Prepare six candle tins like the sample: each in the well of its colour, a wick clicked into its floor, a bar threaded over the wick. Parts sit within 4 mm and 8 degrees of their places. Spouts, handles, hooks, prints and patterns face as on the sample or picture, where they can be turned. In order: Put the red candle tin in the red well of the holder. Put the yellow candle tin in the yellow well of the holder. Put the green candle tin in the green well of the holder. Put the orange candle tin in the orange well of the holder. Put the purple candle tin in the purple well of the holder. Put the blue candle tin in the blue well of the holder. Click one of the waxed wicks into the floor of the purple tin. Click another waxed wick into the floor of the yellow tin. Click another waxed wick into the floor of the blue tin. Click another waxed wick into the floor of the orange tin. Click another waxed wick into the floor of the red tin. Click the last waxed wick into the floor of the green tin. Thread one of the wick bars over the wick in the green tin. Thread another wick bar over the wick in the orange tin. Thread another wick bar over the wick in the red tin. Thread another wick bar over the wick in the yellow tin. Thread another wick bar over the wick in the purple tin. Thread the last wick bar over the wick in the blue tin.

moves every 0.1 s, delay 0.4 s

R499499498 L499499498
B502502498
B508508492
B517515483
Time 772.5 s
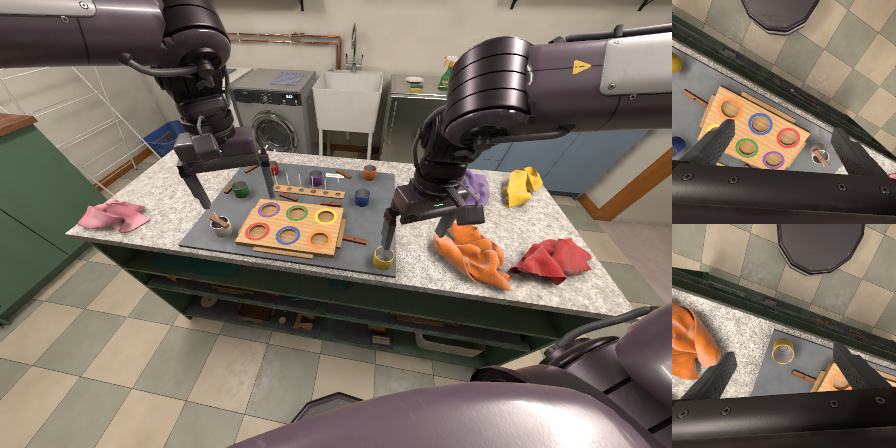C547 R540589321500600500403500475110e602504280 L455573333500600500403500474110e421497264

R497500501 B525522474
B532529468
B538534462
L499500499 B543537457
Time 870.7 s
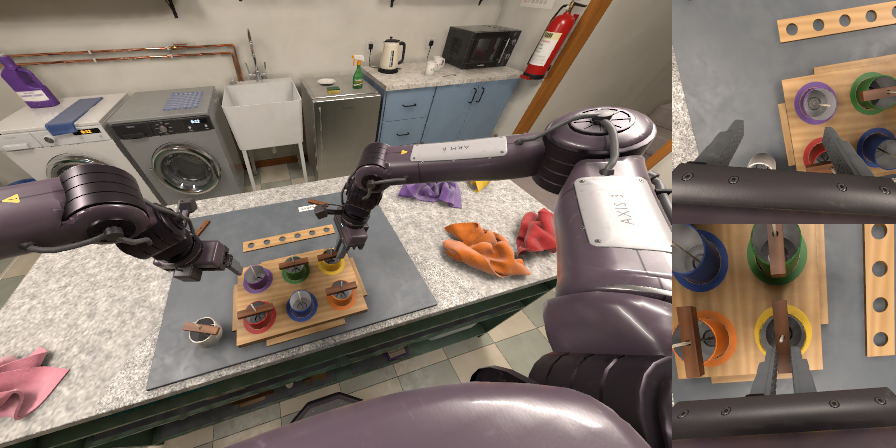C547 R503632343475597493473500596015e583538316 L432616319500597526600500501090e383527251

hold
hold
R501497499500500500503 L499499500500501500460
R501487499 L493502508500501500460
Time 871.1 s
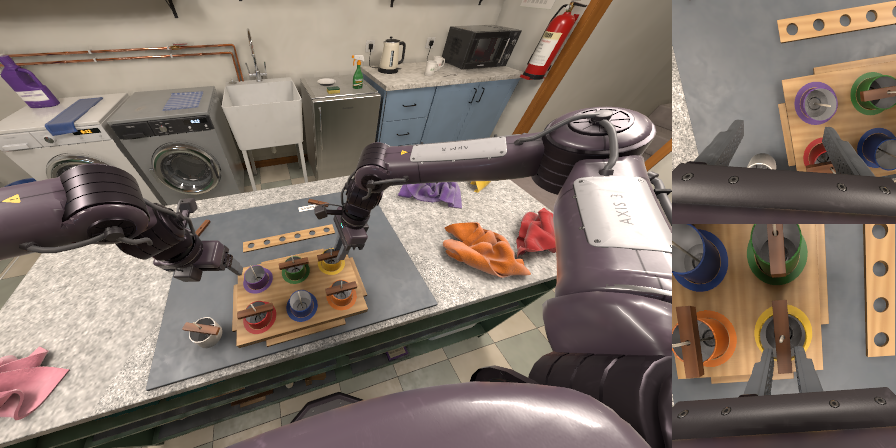C547 R503633343475597493473500596026e583538316 L432616319500597526600500501090e383527251

R500475500 L485506519501502500460
R498465505500502501500 L477509529502503500500e503504508
R496461514500504502500 L471511536502503500460
R494473528499508503500 L469511540502504500461
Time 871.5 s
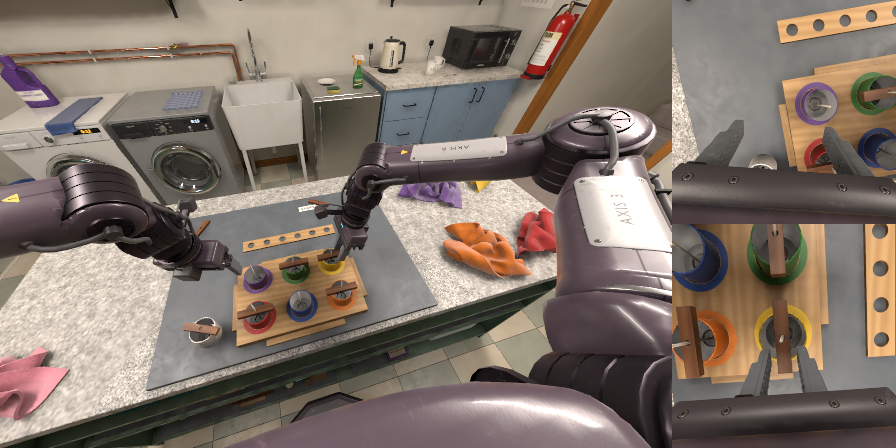C547 R504632343475597493473501596029e583538316 L432616320500597526600500500090e383527251

R491490541499511504500 L469512540502504500500
R489504547499512505500e478506510 L469511541502504500500
R489512547499512505500 L469511540502504500500
R490515546500512506500 L469511539503504500500
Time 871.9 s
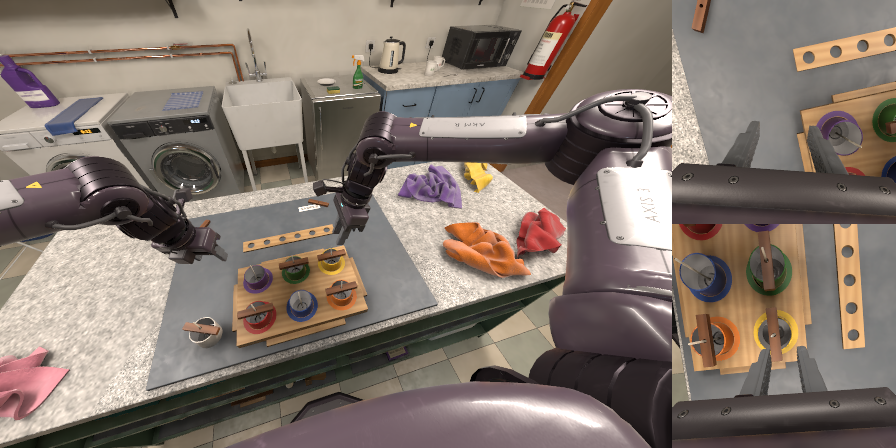C547 R502617348473596494478500597029e584533314 L421621334502596528600499496050e383529254

R490516545501512506500 L469511539503504500500e515520525
R490516545501512505500 L470511539503504500500
R490517545501512505500 L470513538502503500500
R491517544502512505500 L472513535502503500500
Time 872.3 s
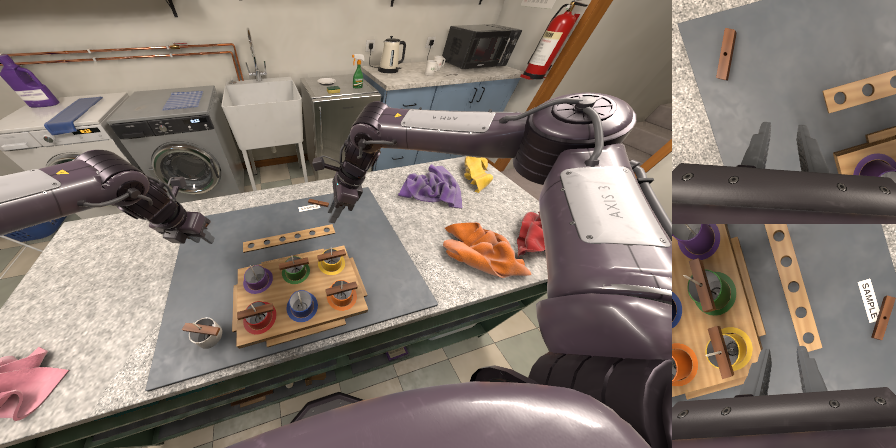C547 R498619369465594498496501600029e576535317 L407626352504596529599499489030e387533261

R492517542502511505500 L476514531502503500500
R493517538501510505500 L484512522
R494518533501509504500e445533496 L492509512501501501500
R495515525502507503500e453533492 L496506504
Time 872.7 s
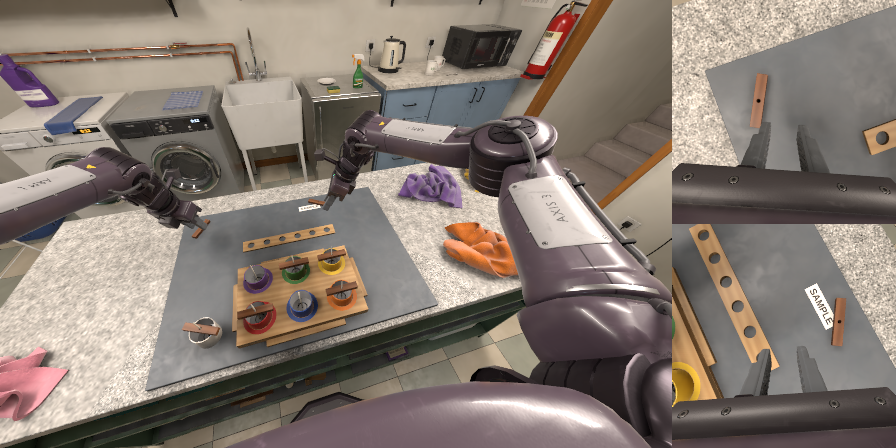C547 R493627390458590505514501599029e564543321 L393632370506595532599499484030e396542273

R496511514502505502500e467531491
R498507504 L501499496501500500500
R500503498 L502498496
R502500496
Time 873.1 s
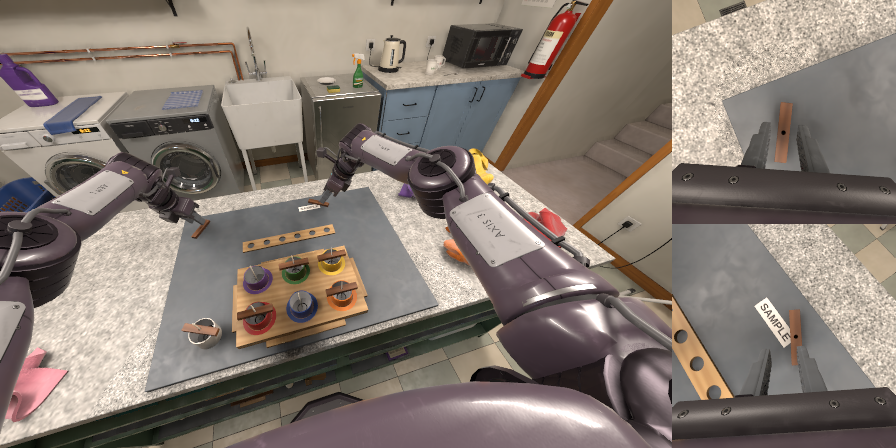C547 R490635406453588512528501596029e545555321 L386638379507594533598499481030e410554283

hold
hold
hold
R502506494 L502506492500501500500
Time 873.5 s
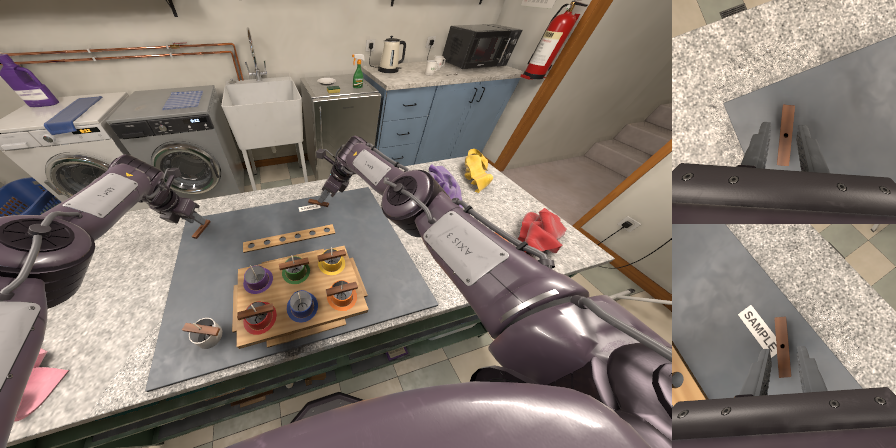C547 R489638411453587515531501595029e536564319 L386638380507594533598500480030e412556285

R503513493501500500500e503509499 L503514490500502501500
R502515493e504510499 L503516492
R503510495 L502512495
R502505494 L503506496
hold
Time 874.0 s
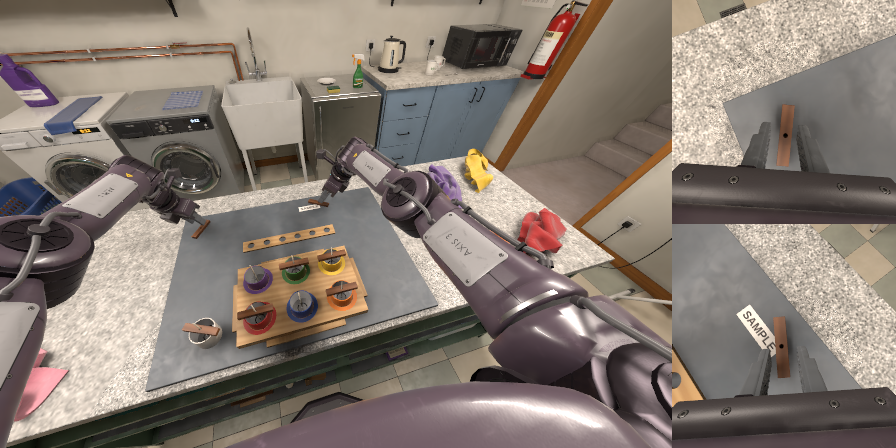C547 R489639411453587515531500595029e535565319 L386639380507594533598500480030e411556284

hold
hold
hold
L501499495
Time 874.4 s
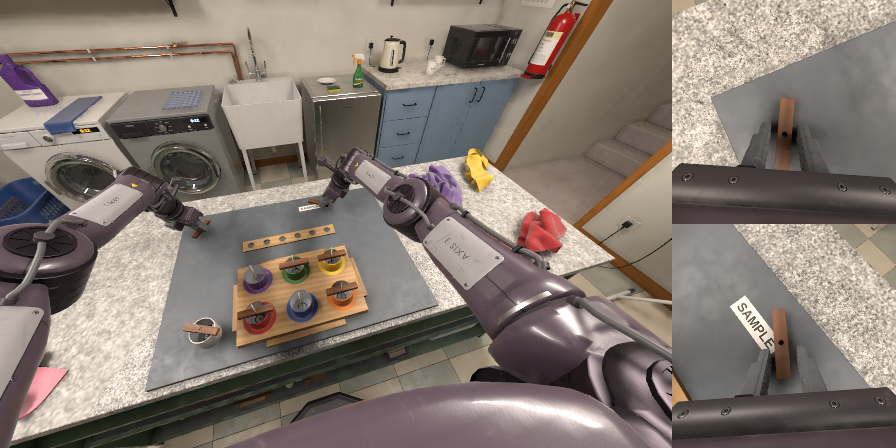C547 R489644410453587516531500595029e537567318 L386645378507594533598500479030e411559284

L501498494
L502497494
hold
hold
hold
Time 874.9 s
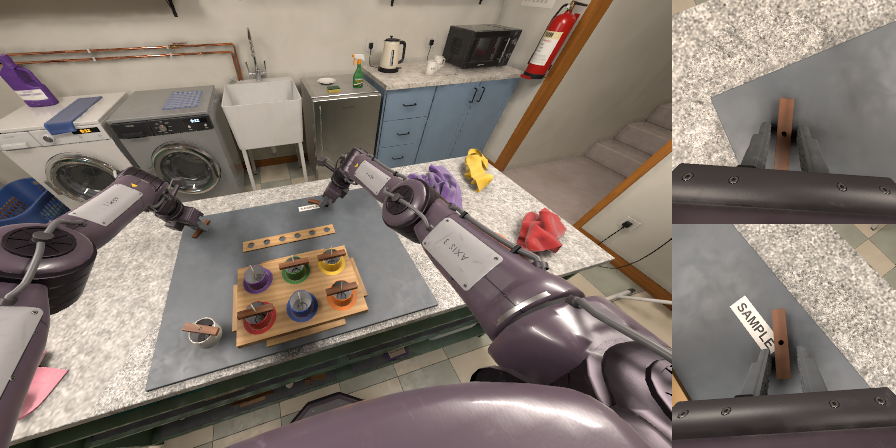C547 R489644410453587516531500595029e536568318 L386645378507594533598500479030e411558284

R502499494500500501471 L501499497500500500471
hold
R502499494500500500500
L502499496
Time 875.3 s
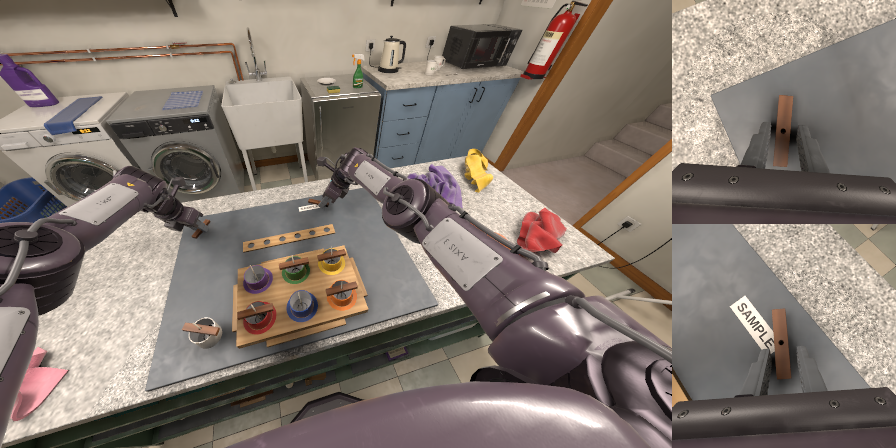C547 R489644410453587516531500595029e536568318 L387645378507594533598500479030e409557283

hold
hold
hold
hold
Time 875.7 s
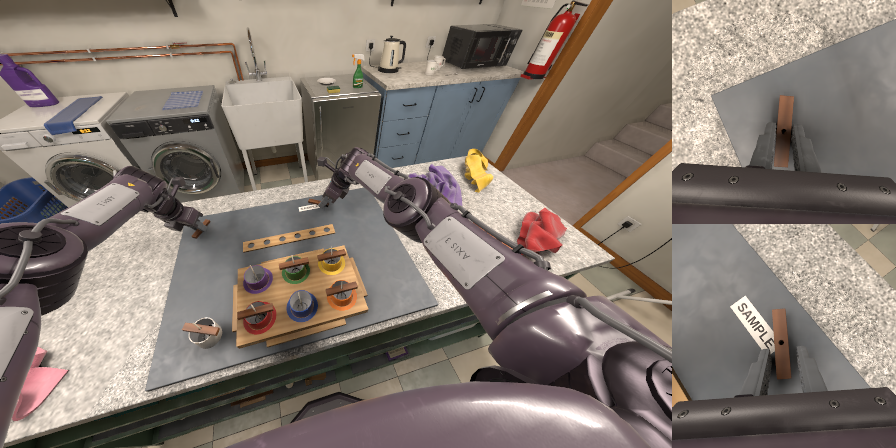C547 R489644410452587516531500595022e537567319 L386645378507594533598500479016e409557283

R502494494 L503493495500501500500
R502482491500499500500 L505483493500502500500
R502471485e523467509 L511475488500505500500
R501467473500497500500e534467507 L521472480500510500500e479478486
R500470462500494500500e541476504 L528473475500513500500
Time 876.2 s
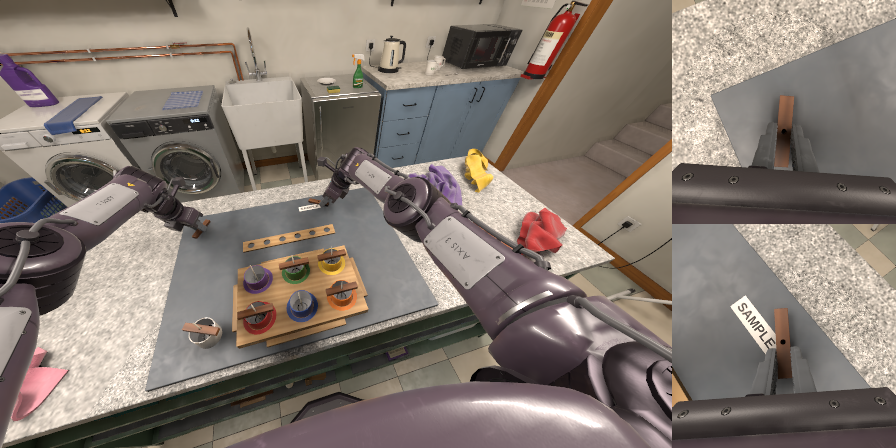C547 R489644410452587516531500595015e537567319 L387645378507594533598500479015e409557283

R499475455499492500500 L532477472500515499500
R498481450499491500500 L535481471500517499500
R497487447499491500500 L535485471499518500500
R497490446499491500500 L535487471499518500500
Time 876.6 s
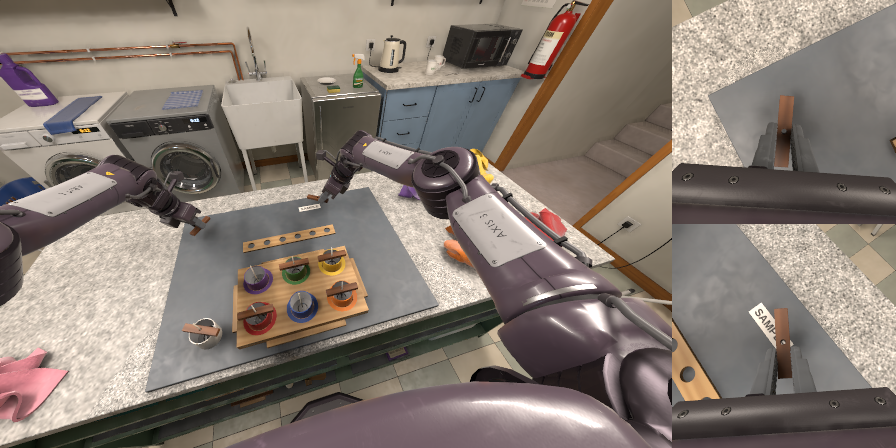C547 R489635405452587515529499596015e550553322 L392636373510594533595501470015e400548277

R497491447499491500500 L534487471500517500500
R497490447499491500500 L534486471500517500500
R497490447499491500500 L535486471499517500500
R498490447499492500500 L535486471499517499500
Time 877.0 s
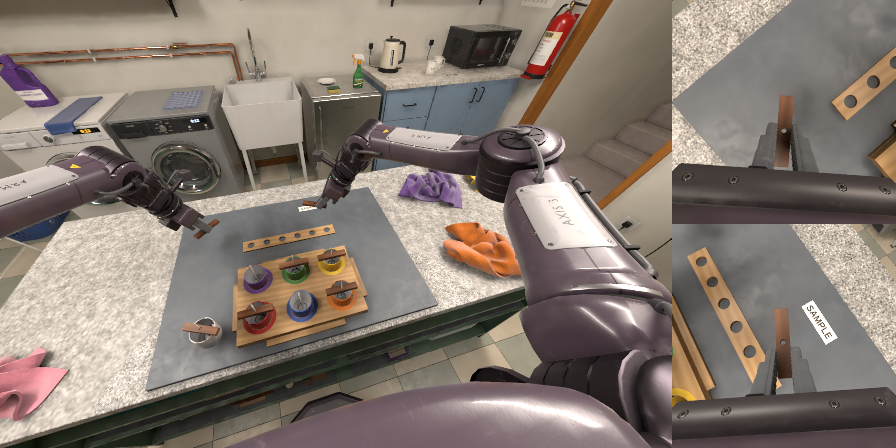C547 R488625385451587510517499599015e570545321 L406627362518594529585501447015e391539268

R498490448500492500500 L534486471500517499500
R498490448500491500500 L533487471500518500500
R498489448499491500500 L533489470500518500500
R498489449499491500500 L533491471500517500500
